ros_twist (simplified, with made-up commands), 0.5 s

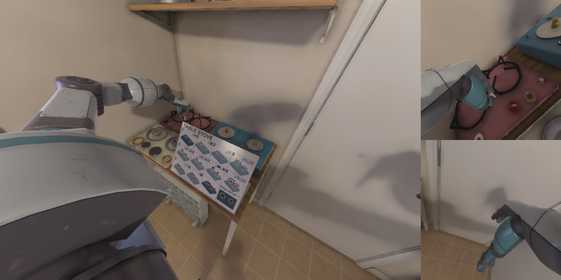R 672 -287 247, 0 0 -100, 100 0 0, 119, tips 21 -14 152, 30 130 154, 6 130 155. L 599 835 109, 0 0 -100, -100 6 0, 0, tips 21 -45 153, 24 -72 155, 9 -55 80. Base. Head 45 42. Camera 98 59 688, 53 53 -67, 71 -71 0

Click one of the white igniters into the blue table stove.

right_twist: {linear: {x: 0.000, y: 0.000, z: 0.000}, angular: {x: 0.00, y: 0.00, z: 0.00}}
right_gripper: {position: 0.119}
right_thumb: {thumb_x: 0.000, thumb_y: 0.000, thumb_z: 0.000}
right_index: {index_x: 0.000, index_y: 0.000, index_z: 0.000}
right_middle: {middle_x: 0.000, middle_y: 0.000, middle_z: 0.000}
left_twist: {linear: {x: -0.073, y: -0.197, z: 0.058}, angular: {x: -0.01, y: -0.04, z: -0.17}}
left_gripper: {position: 0.000}
left_thumb: {thumb_x: 0.000, thumb_y: 0.000, thumb_z: 0.000}
left_index: {index_x: 0.000, index_y: 0.000, index_z: 0.000}
left_middle: {middle_x: 0.000, middle_y: 0.000, middle_z: 0.000}
cmd_vel: {linear: {x: 0.000, y: 0.000}, angular: {z: 0.000}}
head: {pan: 0.00, tilt: 0.00}
